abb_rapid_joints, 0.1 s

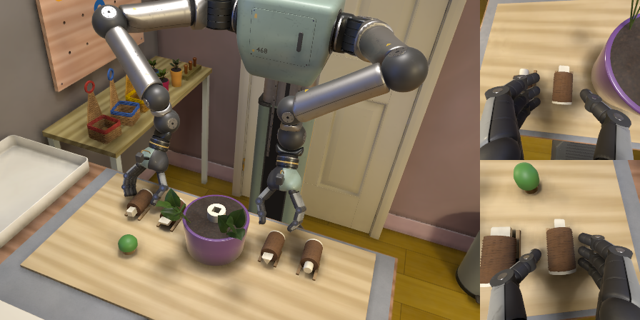R joints 91 49 -124 116 -43 -45 -126, 558 -259 55, 57 -7 -82, -2 -100 8, 60, tips 0 -40 145, 23 37 147, 0 37 147, -23 37 147. L joints 102 25 -127 119 -64 -40 -90, 549 157 109, 57 11 -81, 0 -99 -13, 65, tips 0 42 145, 23 -40 146, 0 -40 146, -23 -40 146. Torso joints 786. Base. Camera 1365 311 901, -77 -26 -59, -36 93 6
T_ROB_R: MoveAbsJ [91.3,49.2,-124.2,115.6,-42.9,-45.2,-126.3], vmax, fine, tool0;
T_ROB_R: g_MoveTo 60.0;
T_ROB_R: Set_thumb [0.0,-40.4,145.1];
T_ROB_R: Set_index [23.0,37.3,146.7];
T_ROB_R: Set_middle [0.0,37.4,146.7];
T_ROB_R: Set_ring [-23.0,37.4,146.7];
T_ROB_L: MoveAbsJ [102.1,24.8,-126.5,118.6,-64.4,-39.8,-90.4], vmax, fine, tool0;
T_ROB_L: g_MoveTo 65.1;
T_ROB_L: Set_thumb [0.0,42.4,145.0];
T_ROB_L: Set_index [23.0,-40.3,146.5];
T_ROB_L: Set_middle [0.0,-40.3,146.5];
T_ROB_L: Set_ring [-23.0,-40.3,146.5];
Set_torso [785.6];
Set_base [0.0,0.0,0.0];

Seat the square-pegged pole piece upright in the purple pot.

T_ROB_R: MoveAbsJ [89.8,48.9,-124.9,114.1,-39.9,-45.6,-128.4], vmax, fine, tool0;
T_ROB_R: g_MoveTo 39.5;
T_ROB_R: Set_thumb [0.0,-28.4,145.1];
T_ROB_R: Set_index [23.0,25.4,146.7];
T_ROB_R: Set_middle [0.0,25.4,146.7];
T_ROB_R: Set_ring [-23.0,25.4,146.7];
T_ROB_L: MoveAbsJ [102.1,24.8,-126.5,118.7,-64.4,-39.9,-90.4], vmax, fine, tool0;
T_ROB_L: g_MoveTo 65.2;
T_ROB_L: Set_thumb [0.0,42.6,144.9];
T_ROB_L: Set_index [23.0,-40.7,145.7];
T_ROB_L: Set_middle [0.0,-40.7,145.7];
T_ROB_L: Set_ring [-23.0,-40.7,145.7];
Set_base [-0.1,0.1,0.0];
